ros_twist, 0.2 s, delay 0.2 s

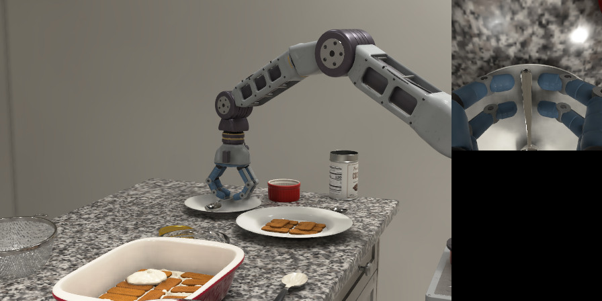R 941 -251 930, 1 5 -100, -100 2 -1, 24, tips 18 -20 131, 18 20 131, -18 20 131, -18 -20 131. Camera 210 1532 1403, 38 -91 -17, -92 -39 0

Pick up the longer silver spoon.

twist: {linear: {x: 0.001, y: 0.000, z: 0.016}, angular: {x: 0.00, y: 0.00, z: 0.00}}
gripper: {position: 0.024}
thumb: {thumb_x: 0.000, thumb_y: 0.000, thumb_z: 0.000}
index: {index_x: 0.000, index_y: 0.000, index_z: 0.000}
middle: {middle_x: 0.000, middle_y: 0.000, middle_z: 0.000}
ring: {ring_x: 0.000, ring_y: 0.000, ring_z: 0.000}
